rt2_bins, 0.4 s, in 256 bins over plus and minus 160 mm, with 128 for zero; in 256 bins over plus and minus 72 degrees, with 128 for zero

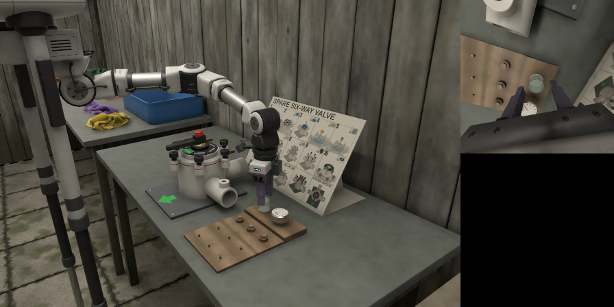R 532 -534 827, 0 0 -100, 92 39 0, 50. Base. Camera -109 -1154 1310, 60 71 -37, 76 -65 -3

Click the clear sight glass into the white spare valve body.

0 128 128 114 128 128 128 138 128 128 128
